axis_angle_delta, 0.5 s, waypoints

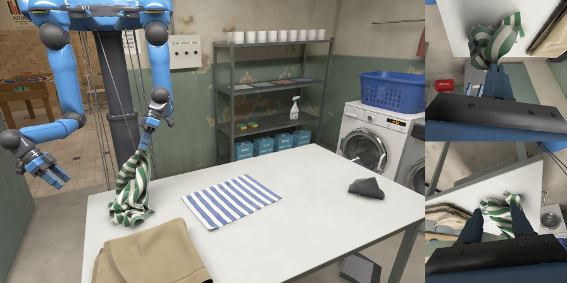R 412 -272 985, 26 56 -79, -95 28 -11, 50. L 435 36 1075, 26 -48 -84, 96 6 27, 2. Base. Camera 1386 -47 1476, -85 35 -39, 39 92 -3

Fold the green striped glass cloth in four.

right position: 0.0 0.0 0.0
left position: 0.0 0.0 0.0; rotation: 0.56 -0.81 -0.19 0.1; gripper: 0.0
base: 0.0 0.0 0.0
